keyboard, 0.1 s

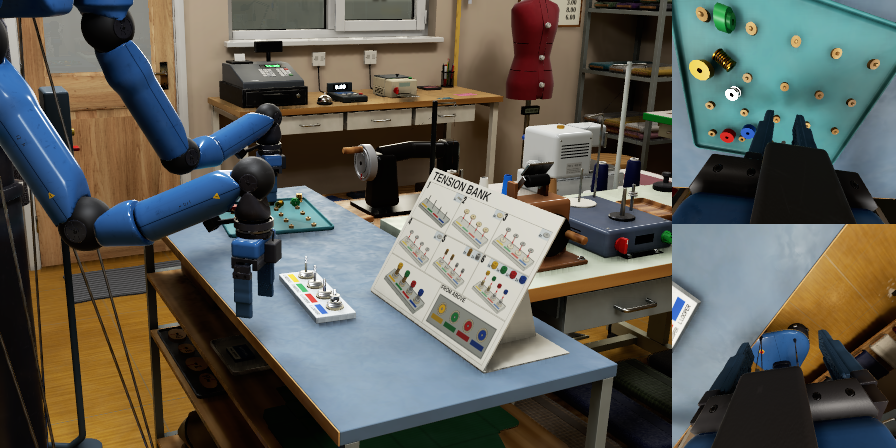R -139 550 1342, 0 100 0, -28 0 -96, 94. L -181 584 2197, 0 100 -1, 35 -1 -94, 29. Base. Camera 652, 0 29 96, 100 -1 0

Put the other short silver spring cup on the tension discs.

L> a5 f1 w18
